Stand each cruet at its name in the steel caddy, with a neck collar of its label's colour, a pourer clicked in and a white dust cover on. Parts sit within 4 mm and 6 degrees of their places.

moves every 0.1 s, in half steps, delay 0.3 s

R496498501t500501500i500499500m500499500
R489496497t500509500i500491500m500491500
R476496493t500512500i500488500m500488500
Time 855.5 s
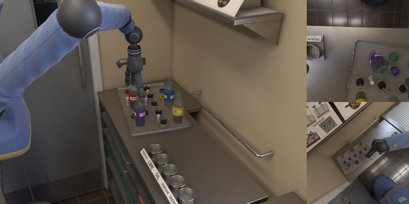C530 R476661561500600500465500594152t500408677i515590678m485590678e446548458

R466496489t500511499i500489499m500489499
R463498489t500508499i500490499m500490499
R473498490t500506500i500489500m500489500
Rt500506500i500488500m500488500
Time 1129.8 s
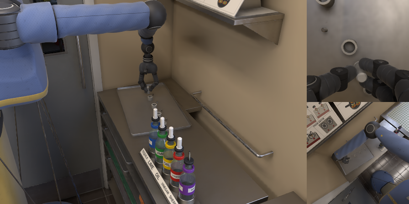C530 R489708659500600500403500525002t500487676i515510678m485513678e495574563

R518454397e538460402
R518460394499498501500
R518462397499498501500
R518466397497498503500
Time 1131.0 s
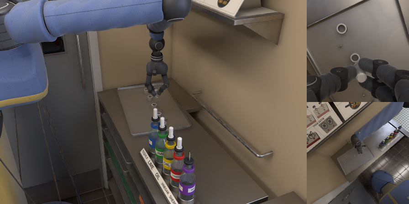C530 R501682596499600501402499521001t500487676i515510678m485512678e512548501

R519462395499498501500e484480391
R519462395499498501500e480480390
R518464397499498501500e474478393
R516464398499498501500
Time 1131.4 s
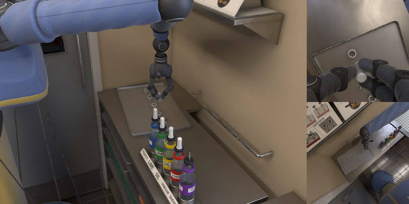C530 R505675574499600501402499520001t500487676i515510678m485512678e510542478

R518462397497498503500
R519462398499498501500
R519464398499498501500e457486396
R516464395499498501500e453486400
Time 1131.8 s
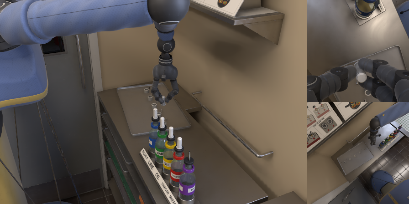C530 R510668552498600501402498518001t500487676i515510678m485512678e505538455

R516462398499498501500e451492407
R518462397e447498406
R518466397499498501500e446502410
R518468397e444506414
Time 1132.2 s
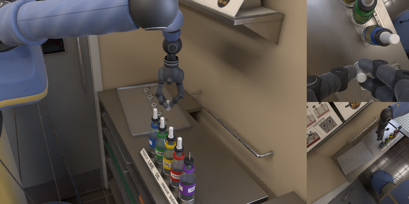C530 R514660530497600502401497517001t500487676i515510678m485512678e496535433

R519470395497498500500e444510420
R519474392497498500500e443512424
R518476394
R519478392499498501500
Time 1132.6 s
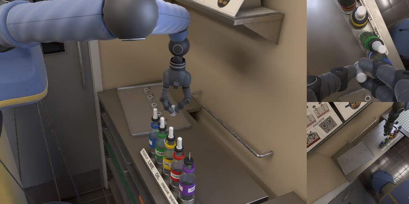C530 R519654508496600502401496516001t500487676i515510678m485512678e484535413

R519484392
R519488392497498500500e446526441
R519494392497498500500e449522449
R519498398497498500500
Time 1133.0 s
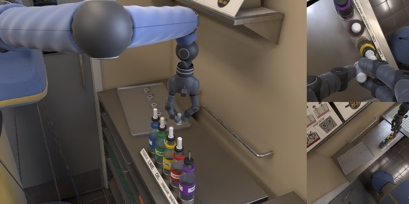C530 R523649485496600502401495514001t500487676i515510678m485512678e471538397

R517502407
R512508425497498500500
R508516449
R506516472
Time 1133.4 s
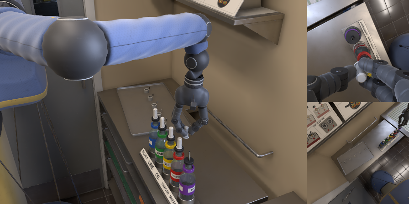C530 R528649463495600502401495513001t500487676i515510678m485512678e459544385

R501508490
hold
hold
hold
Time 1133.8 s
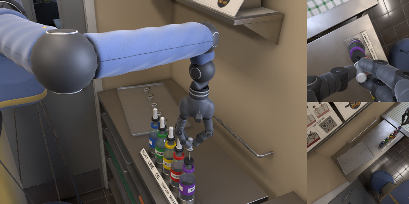C530 R530652452495600501401495512001t500487676i515510678m485512678e455548381

hold
hold
R496500501
R496504501
R496506501
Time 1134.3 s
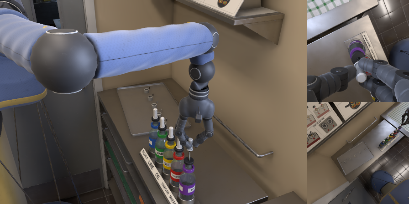C530 R530652452495600501401495512001t500487676i515510678m485512678e455548381

R496506501
R496508501
R496508501
R497508503e503496503
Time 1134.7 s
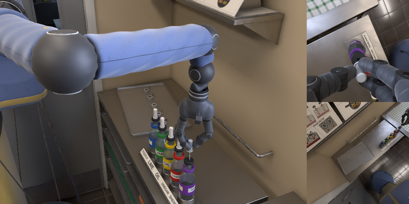C530 R530654452495600501401495512001t500487676i515510678m485512678e455549381

R497508503
R497508503
R496508501
R497508500
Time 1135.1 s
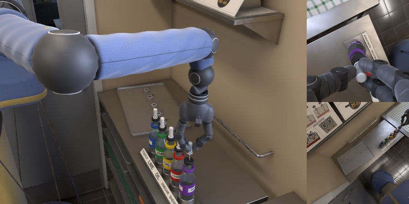C530 R530656452495600501401495512001t500487676i515510678m485512678e455549381

R497508500
R497508503
R497508503
R496508501
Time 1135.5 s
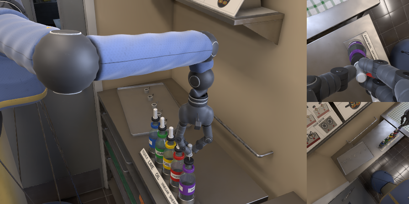C530 R530659452495600501401495512001t500487676i515510678m485512678e455549381

R497508500
R497508500
R497508503
R497506503
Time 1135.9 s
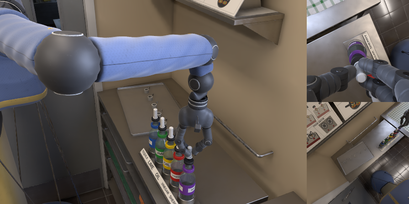C530 R530661452495600501401495512001t500487676i515510678m485512678e456549381

R496504501
R496504501
R496504501
hold
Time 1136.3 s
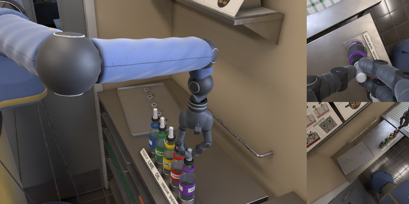C530 R530663452495600501401495512001t500487676i515510678m485512678e456550382

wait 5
Ri500496499m500494498
hold
R497496500t500503499i500498499m500496499
Rt500501500i500500499m500499500
R496494501t500499500i500501500m500501500
Rt500497500i500502500m500503500
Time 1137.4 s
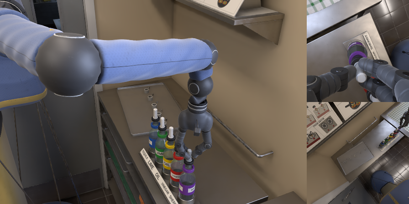C530 R530664452495600501401495512001t500487676i515510678m485512678e456550382

R497496503t500496500i500504500m500504500
Rt500493500i500509500m500507500
Rt500493500i500512500m500509500
hold
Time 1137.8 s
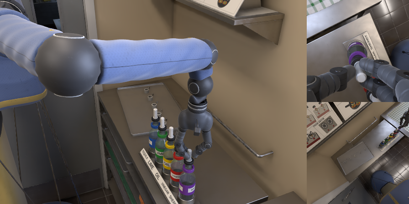C530 R530664452495600501401495512005t500485676i515511678m485514678e456550381

Ri500504500m500503500
R497488500t500499500
R496470501i500499500m500499500
R497450503t500491500i500507500m500507500
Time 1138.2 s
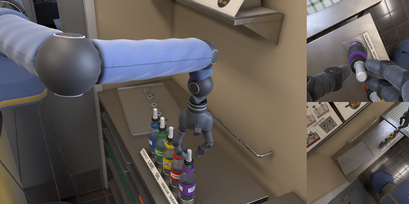C530 R530664452495600501401495512022t500478676i515522678m485522678e456550382

R497432503t500483500i500516500m500516500
R496424501t500483500i500516500m500517500e493478499
R496428501i500511500m500511500e494462503
R497438503e497456506
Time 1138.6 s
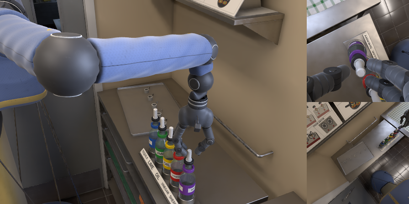C530 R530659452495600501401495512027t500475676i515524678m485524678e455550381

R497448503e499456507
R499456501e499462507
R499474501e499478504
hold
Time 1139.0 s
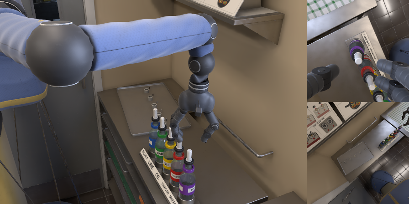C530 R530645452496600501401496512059t500458677i515540678m485540678e453543381

R496496501
hold
hold
hold
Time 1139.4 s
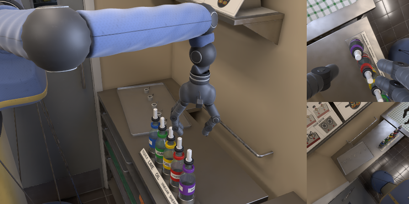C530 R530640452495600501401495512060t500458676i515540678m485540678e453538382

hold
hold
hold
hold
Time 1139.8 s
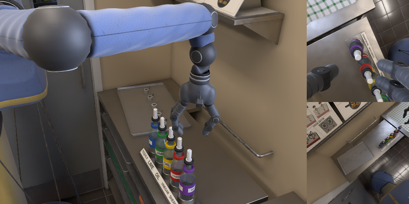C530 R530639452495600501401495512060t500458676i515540678m485540678e453538382

hold
hold
hold
hold
